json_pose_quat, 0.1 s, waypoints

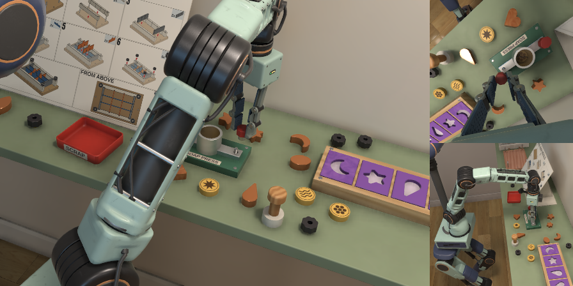R 525 14 1038, 1 0 -100, 19 98 0, 27. Camera -412 -400 1794, 70 36 -62, 51 -85 9
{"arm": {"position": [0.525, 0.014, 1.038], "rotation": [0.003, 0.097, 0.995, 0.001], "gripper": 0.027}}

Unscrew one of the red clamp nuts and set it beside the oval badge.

{"arm": {"position": [0.526, 0.005, 1.043], "rotation": [0.004, 0.310, 0.951, 0.000], "gripper": 0.000}}
